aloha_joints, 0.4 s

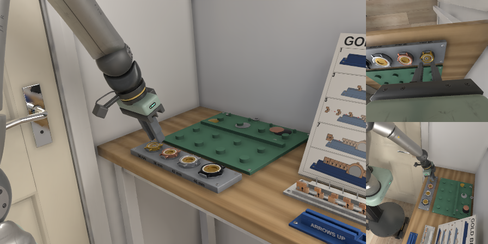R joints -25 17 0 123 -26 22 48, 490 172 39, 37 0 -93, 0 100 0, 19. Torso joints 487. Camera -37 -548 404, 61 71 -35, 73 -67 -9
[-0.436, 0.300, 0.003, 2.154, -0.449, 0.376, 0.835, 0.17, 0.487]

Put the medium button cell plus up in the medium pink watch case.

[-0.203, 0.338, 0.101, 2.012, -0.286, 0.482, 0.530, 0.17, 0.487]
